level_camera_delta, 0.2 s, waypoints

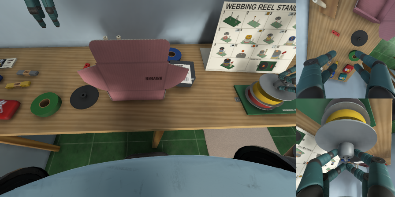R 517 364 291, -54 75 39, -59 -1 -80, 31, tips 19 -23 131, 19 24 131, -19 6 126, -19 -5 126. L -318 203 414, -15 99 -7, 42 0 -91, 43, tips 18 29 131, 19 -29 131, -19 -29 131, -19 29 131. Base. Camera 1305, 0 87 50, 100 0 0

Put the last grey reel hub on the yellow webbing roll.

R500519500500500500485t500517494i499471488m500490495r500510495 L500500500500500500499t500501499i500500500m500500500r500500500
